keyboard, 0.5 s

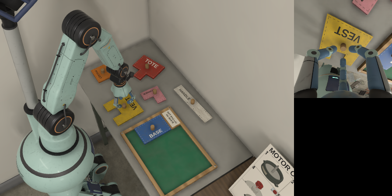R -178 1366 956, 0 100 0, 46 0 -89, 37, tips 0 -26 147, 22 13 146, -23 14 146. Base. Camera 1425, -4 81 58, 100 4 0

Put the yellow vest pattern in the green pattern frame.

> a1 f25 x16 thumb 0 9 0 index -7 -3 0 middle 6 -4 0
